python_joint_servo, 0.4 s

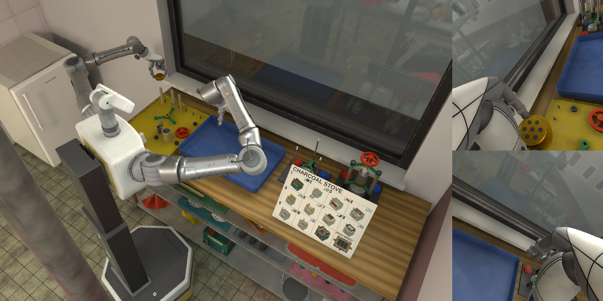R joints 82 67 -41 116 -103 100 -117, 531 -168 1257, 0 -1 -100, 100 0 0, 104, tips 9 -10 133, 25 112 135, 6 113 135, -11 113 131. L joints 36 90 -28 100 108 -59 -10, 598 505 1097, -6 -14 -99, -88 48 -1, 33, tips 13 -16 134, 17 -80 135, 7 -49 68, -11 -46 60. Torso joints 771. Base. Camera -324 -1098 2407, 45 50 -74, 74 -68 -1
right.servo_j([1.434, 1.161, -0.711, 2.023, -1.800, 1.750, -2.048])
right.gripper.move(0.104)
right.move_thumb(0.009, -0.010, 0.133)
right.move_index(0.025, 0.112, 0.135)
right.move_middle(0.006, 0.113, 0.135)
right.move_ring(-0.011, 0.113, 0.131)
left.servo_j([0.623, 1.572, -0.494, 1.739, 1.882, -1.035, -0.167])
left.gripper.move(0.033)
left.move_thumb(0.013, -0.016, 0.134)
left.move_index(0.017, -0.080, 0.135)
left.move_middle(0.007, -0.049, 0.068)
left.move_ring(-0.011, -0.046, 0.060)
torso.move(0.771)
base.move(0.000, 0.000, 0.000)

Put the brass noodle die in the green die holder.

right.servo_j([1.445, 1.153, -0.712, 2.030, -1.798, 1.761, -2.032])
left.servo_j([0.615, 1.581, -0.490, 1.739, 1.889, -1.033, -0.177])
left.gripper.move(0.018)
left.move_thumb(0.013, -0.040, 0.130)
left.move_index(0.019, -0.057, 0.130)
left.move_middle(0.007, -0.048, 0.068)
base.move(0.018, -0.072, -0.180)
